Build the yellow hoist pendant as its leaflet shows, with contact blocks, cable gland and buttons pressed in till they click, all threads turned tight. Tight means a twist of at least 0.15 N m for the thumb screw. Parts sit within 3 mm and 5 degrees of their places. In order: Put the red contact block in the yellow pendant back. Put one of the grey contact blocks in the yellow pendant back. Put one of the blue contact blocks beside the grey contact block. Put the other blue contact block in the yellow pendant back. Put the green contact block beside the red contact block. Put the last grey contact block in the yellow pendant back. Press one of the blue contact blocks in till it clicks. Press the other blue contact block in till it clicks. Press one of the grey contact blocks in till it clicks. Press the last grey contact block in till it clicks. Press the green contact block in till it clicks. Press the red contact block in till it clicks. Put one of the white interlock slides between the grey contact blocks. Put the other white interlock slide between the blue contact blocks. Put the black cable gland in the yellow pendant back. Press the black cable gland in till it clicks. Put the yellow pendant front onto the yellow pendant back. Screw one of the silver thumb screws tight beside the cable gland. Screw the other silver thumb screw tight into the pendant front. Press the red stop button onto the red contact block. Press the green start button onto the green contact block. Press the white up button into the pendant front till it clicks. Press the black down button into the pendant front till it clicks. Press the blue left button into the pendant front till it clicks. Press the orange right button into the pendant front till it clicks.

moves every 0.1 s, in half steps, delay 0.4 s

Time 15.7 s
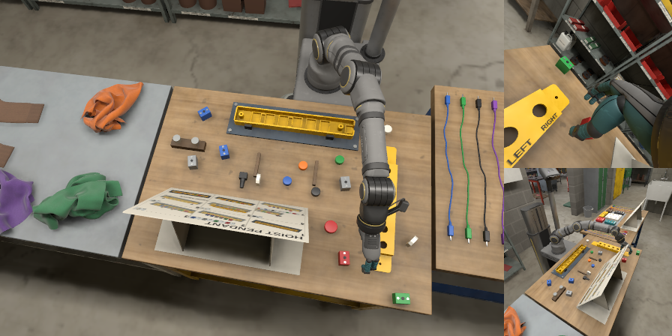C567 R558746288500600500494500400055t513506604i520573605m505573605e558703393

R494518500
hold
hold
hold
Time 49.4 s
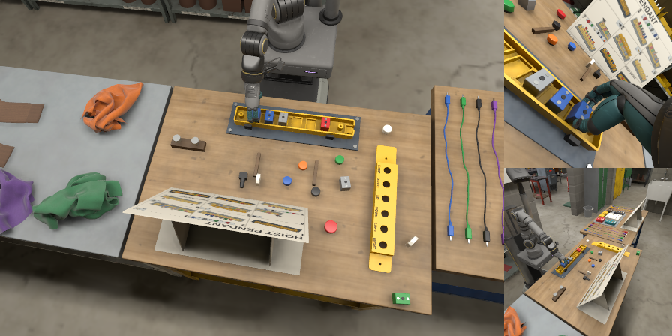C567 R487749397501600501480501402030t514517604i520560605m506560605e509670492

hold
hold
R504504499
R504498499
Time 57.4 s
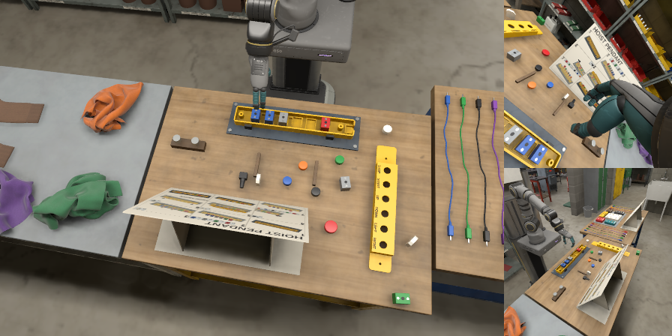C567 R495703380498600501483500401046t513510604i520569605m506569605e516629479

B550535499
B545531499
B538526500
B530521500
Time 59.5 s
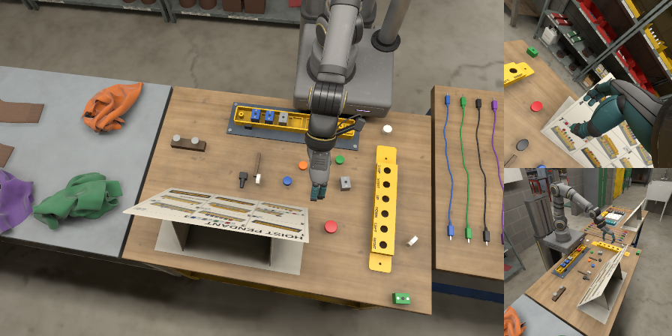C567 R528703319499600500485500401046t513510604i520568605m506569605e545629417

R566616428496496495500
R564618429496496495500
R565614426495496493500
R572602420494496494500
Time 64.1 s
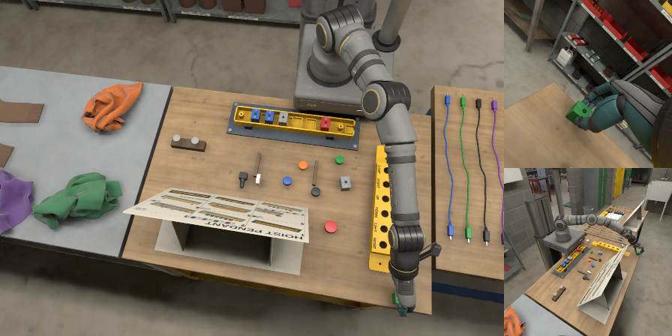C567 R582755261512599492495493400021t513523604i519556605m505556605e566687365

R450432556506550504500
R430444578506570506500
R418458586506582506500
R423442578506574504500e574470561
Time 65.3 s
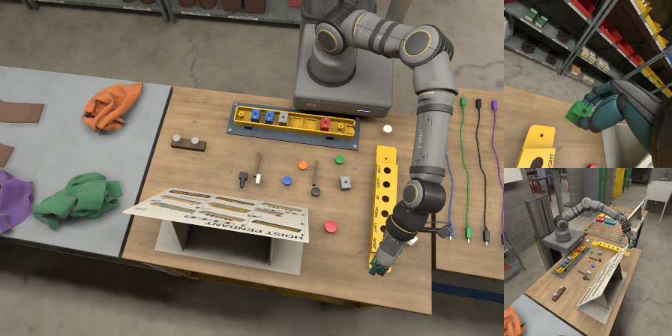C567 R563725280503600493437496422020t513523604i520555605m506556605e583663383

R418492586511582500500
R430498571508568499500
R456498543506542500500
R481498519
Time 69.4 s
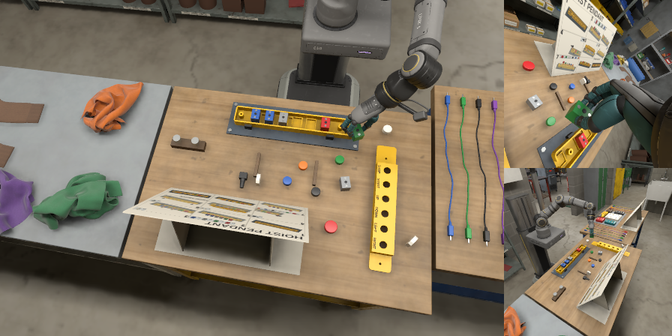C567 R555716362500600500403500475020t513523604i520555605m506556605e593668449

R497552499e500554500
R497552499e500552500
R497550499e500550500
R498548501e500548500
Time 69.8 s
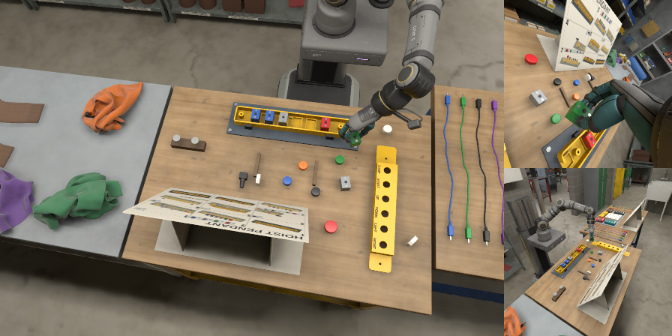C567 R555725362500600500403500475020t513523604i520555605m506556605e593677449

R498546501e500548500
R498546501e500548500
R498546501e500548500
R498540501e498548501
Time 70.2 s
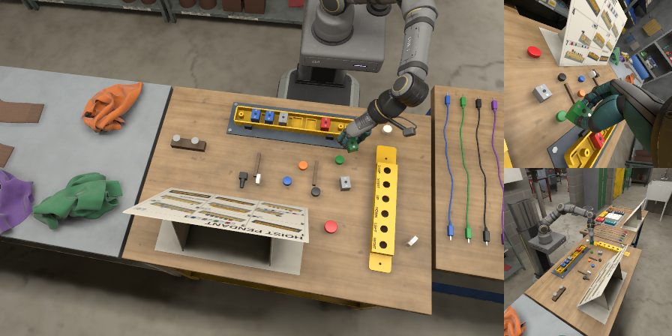C567 R555734362500600500403500475020t513523604i520555605m506556605e593686449

R498530501e496542501
hold
hold
hold
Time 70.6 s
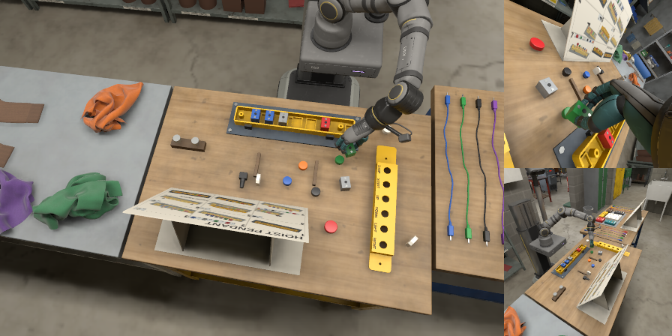C567 R555742362500600500403500475020t513523604i520555605m506556605e593694449

hold
R494478506500502500500
R484456516498506501500
R463442540494518502500
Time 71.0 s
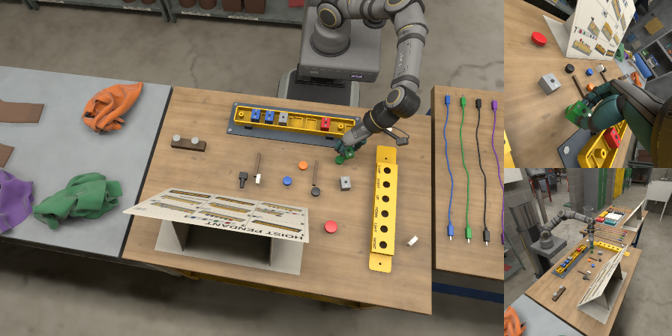C567 R555745362500600500403499475020t513523604i520555605m506556605e593699449

R440446567491528503500
R421462590489538504500
R413480604489544506500
R410502607489546506500
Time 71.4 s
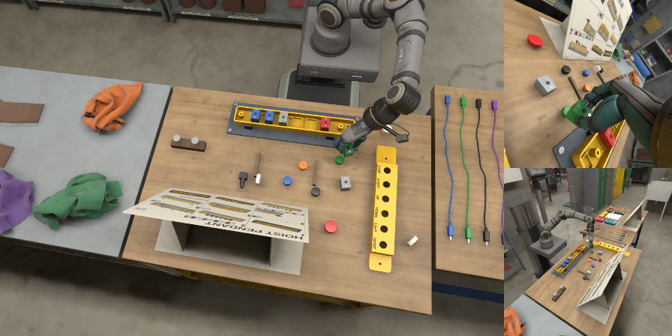C567 R554741363499600499403499477020t513523604i520555605m506556605e592698449

R412522602490544508500e527500535
R433546578492534507500
R455564549496522506500
R479564524
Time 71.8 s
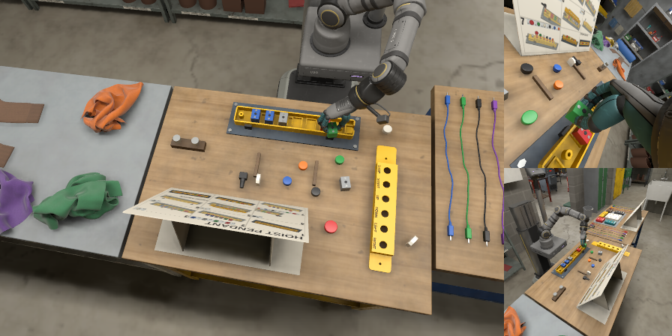C567 R541735378496600493400496499020t513523604i520555605m506556605e593692458

R491552510
R497532503500502500500
hold
hold
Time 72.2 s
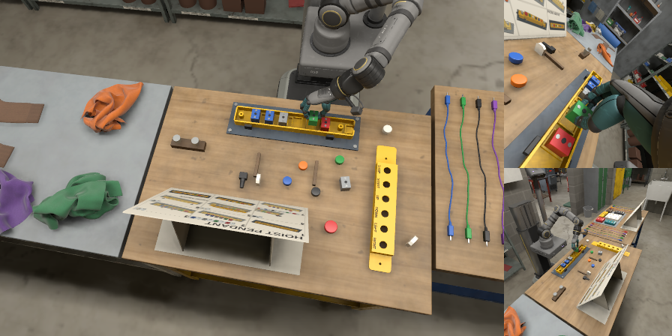C567 R531743390491599489402493517020t513523604i520555605m506556605e598693462

hold
hold
hold
hold
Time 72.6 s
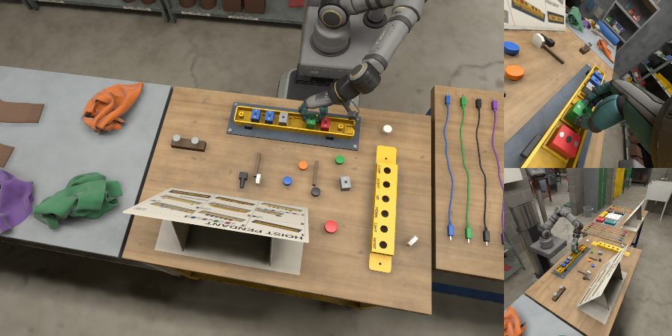C567 R530748391491599489402493518020t513523604i520555605m506556605e599695461

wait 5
R500504500
R500506500501502497500
R500508500
R497508499
R497510499
R498512501
R498510501
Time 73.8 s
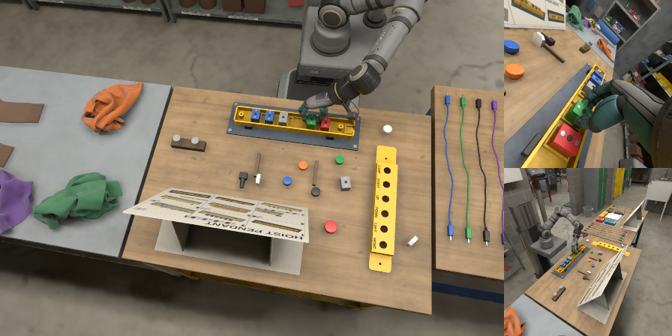C567 R531749391491599490402493519020t513523604i520555605m506556605e599695461

hold
hold
hold
Rt501512497i499494499m499494498
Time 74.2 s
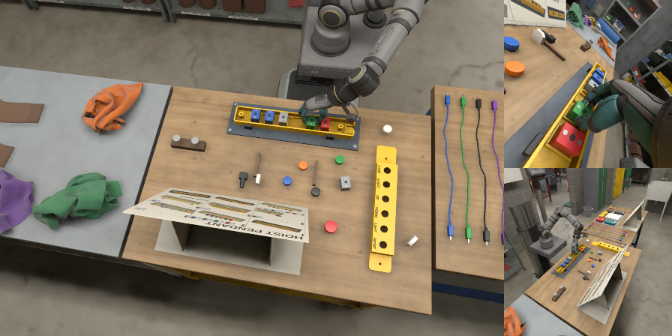C567 R530751391492599490402494519020t513523604i520555605m506556605e599695461

Rt499500500i500499500m500499500
Rt500499500i500501500m500501500
Rt500499500i500502500m500502500
R497502499t500499500i500502500m500502500
Rt500498500i500503500m500503500
Rt500497500i500503500m500503500
Ri500502500m500502500
hold
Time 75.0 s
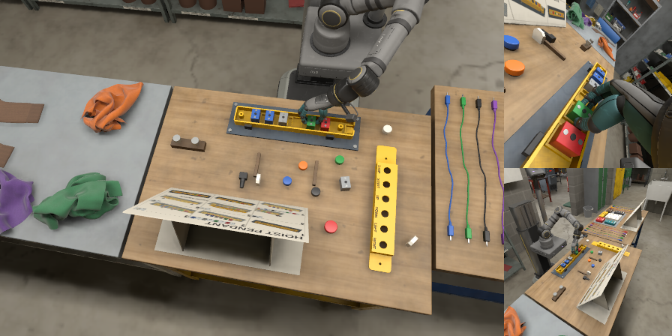C567 R530751391492599490402494519025t513520605i520557605m506558605e599696460

hold
R498492501
R498478501
R498474501
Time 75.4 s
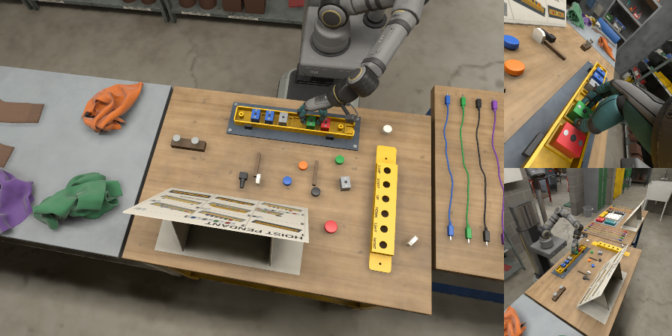C567 R530751391492599490402494519030t513518605i520560605m506560605e599696460

hold
hold
Rt500501500
hold
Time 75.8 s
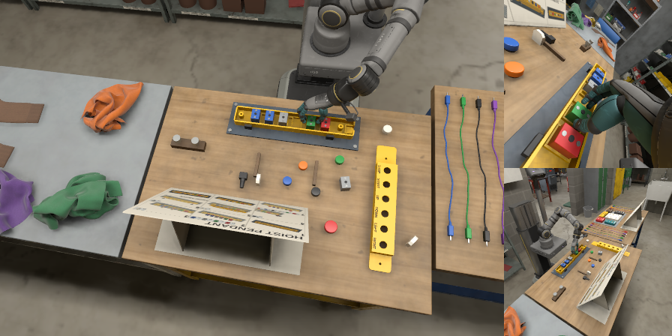C567 R530750391492599490402494519030t513518605i520560605m506560605e599695461

hold
R506478485502486499500t500495500i500505500m499505500
R511460471502468499500t500489500i500511500m499511500
R521458449504448499500t500488500i500512500m500512500
R527468436506432498500
R532480426506422498500m500504500
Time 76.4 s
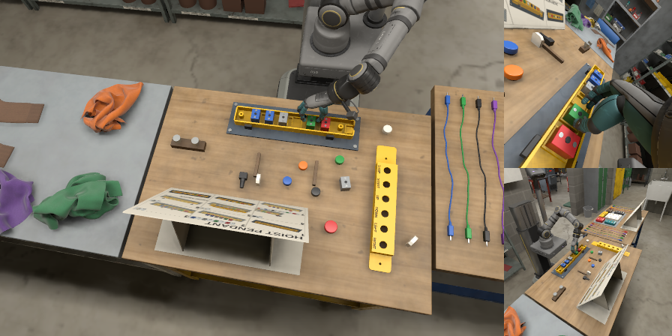C567 R530748391492599490402494519030t513518605i520560605m506560605e598695461

R533488423506418498500
R534494421504418499500
R534498421504418499500
R534498421504418499500
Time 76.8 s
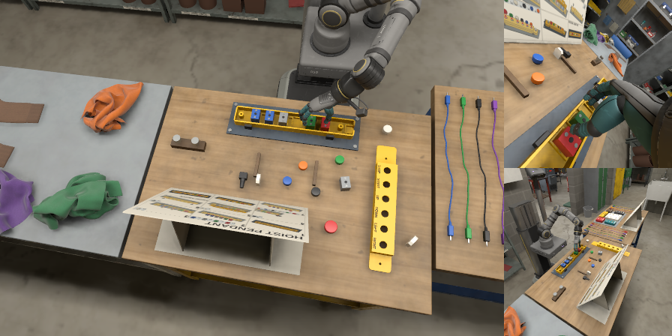C567 R533742384495599490400494494052t513507605i520572606m506572605e595690463

R534498421504418499500
R534500421504416501500
R534500421504416501500
R534504421503416501500
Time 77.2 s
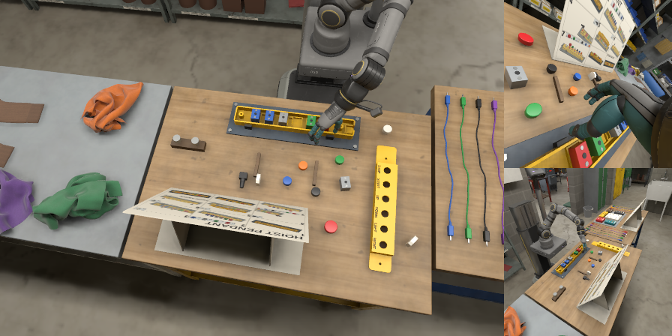C567 R540741371500600493414496449054t513506605i520573605m505573605e586684463

R534510421503418501500
R533524423503420501500
R531538428501426502500
R521550449500446500500
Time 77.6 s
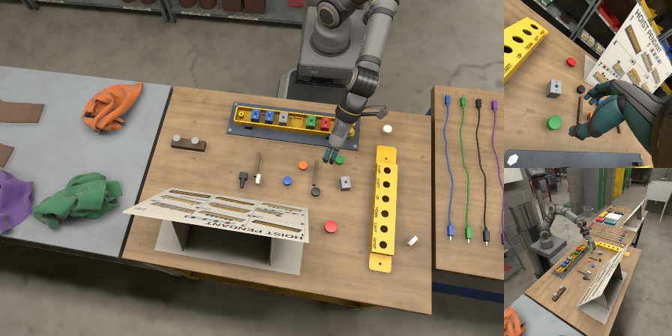C567 R546741357501600497448499415054t513506605i520573605m505573605e575681457

R511552471500468500500
R502540489
hold
hold
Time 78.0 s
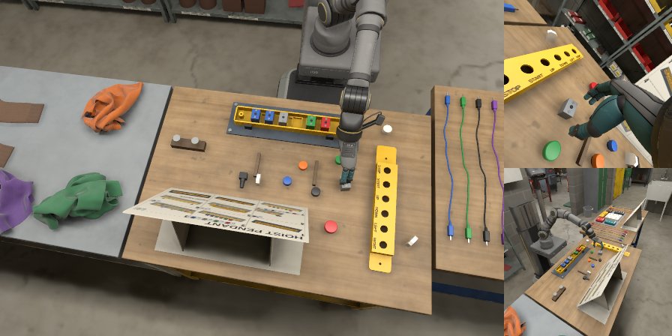C567 R552744345500600500492500400054t513506605i520573605m505573605e565685447

hold
hold
hold
R499508503t500505500i500495500m500495500
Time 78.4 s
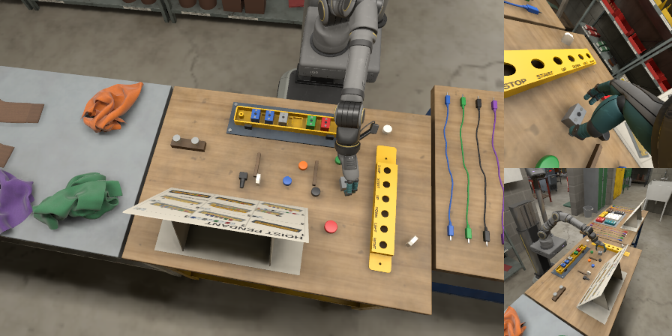C567 R553751341499600500506500400054t513506605i520573605m505573605e562689442

R497516503
R497522503t500505500m500495500
R498520501t500504500i500495500m500495500
Rt500504500i500495500m500495500
Rt500504500i500495500m500495500
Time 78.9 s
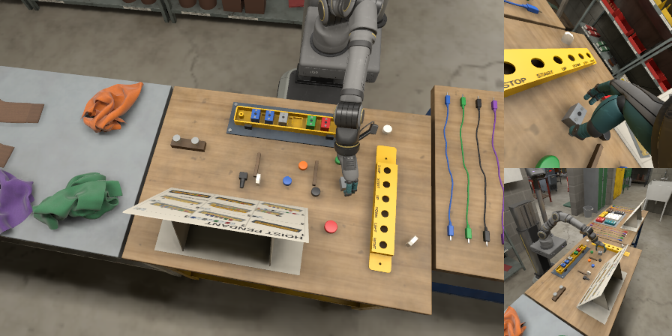C567 R553752341500600500506500400053t513506605i520572605m505572605e562689442

R498502501t500504500i500494500m500495500
Rt500504500i500494500m500495500
Rt500504500i500494500m500495500
Rt499500500i499499500m500499500
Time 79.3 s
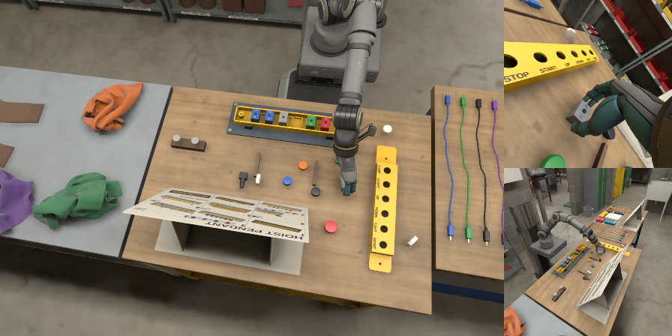C567 R553755341500600500506500400041t513512605i520566606m505566605e562690442

Rt500510499i499496499m500496499
Rt501519496i499491498m500493497
Rt502526493i499488497m500489496
hold
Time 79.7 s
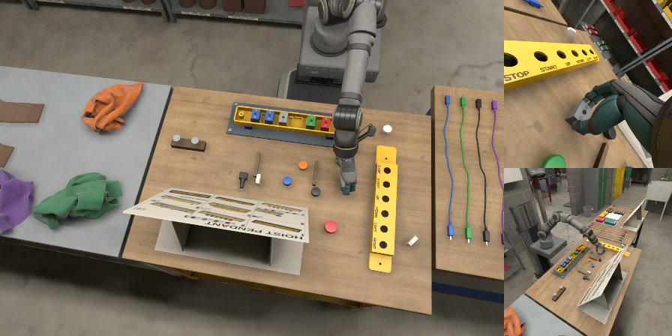C567 R553755341500600500506500400033t513514605i521560606m505560606e562690442

Rt502526492i498486496m499487496
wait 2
R497470503
R492438509
R480408528499504498500e502466537
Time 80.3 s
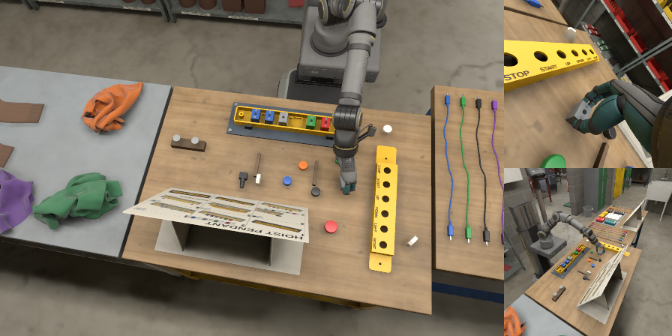C567 R553756341500600500506500400030t513517605i520560606m506560605e562690442

R465398552499508498500
R445412582500512500500
R433438601500514500500
R423466615502516499500
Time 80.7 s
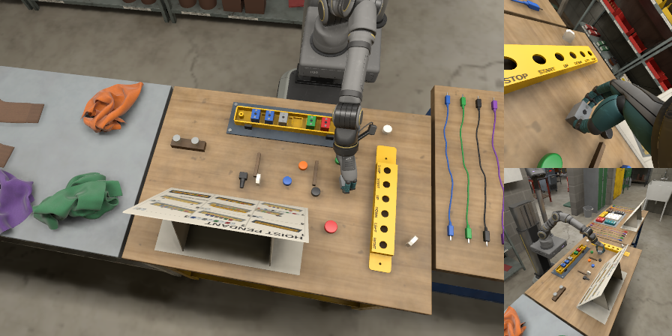C567 R552752342500600500506500400030t513517605i520560605m505560605e561688443

R419486623502516499500
R416496626502518499500
R418502625502518499500
R417512623503518501500
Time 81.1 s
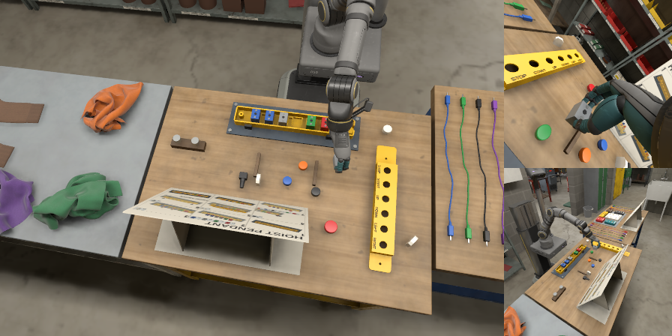C567 R545737353500600499500499400030t513517605i520560605m505560605e560679455

R424524617503516501500
R440546590503512501500
R459562560502508499500
R479566530
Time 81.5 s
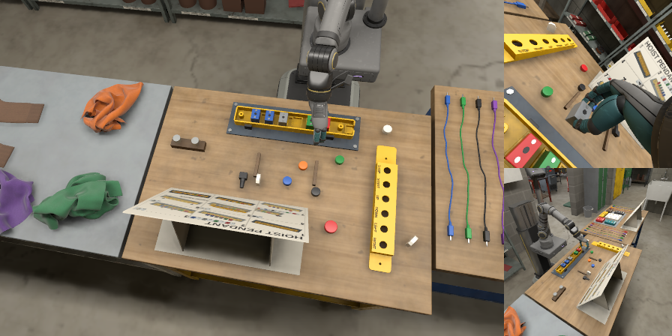C567 R531735374501600499490499401030t513517605i520560605m505560605e555671473

R489554512
R497534503
R498516501
hold
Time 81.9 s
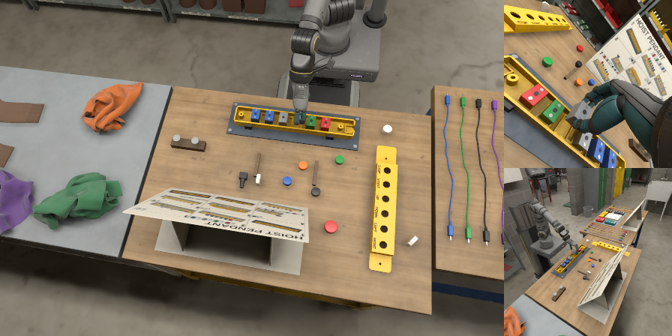C567 R521741390500600500482500402030t513517605i520560605m505560605e550670485

hold
hold
hold
hold
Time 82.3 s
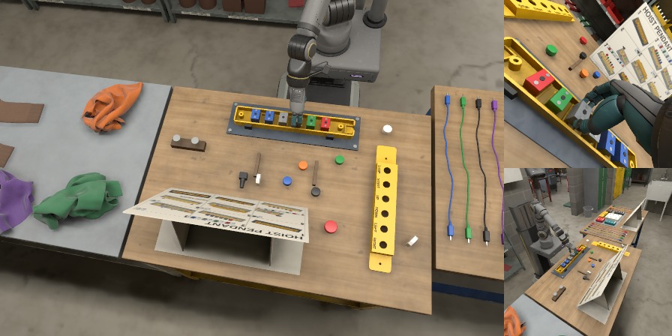C567 R520748392501600500482500402030t513517605i520560605m505560605e550670483

hold
R499500498501500502500
R497504499
R498506501
R498508501
R500510500
R499514498
hold
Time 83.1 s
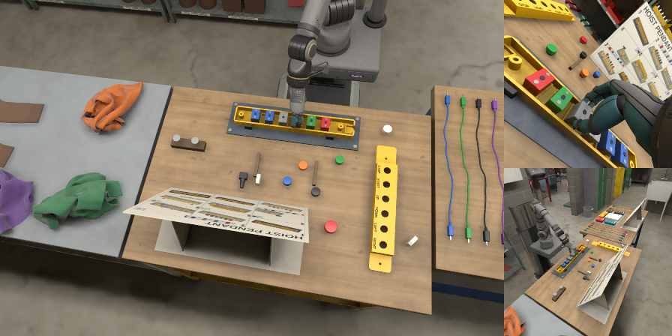C567 R520749392500600500482500402030t513517605i520560605m505560605e550670483

hold
hold
hold
Rt501513497i499493498m500493498
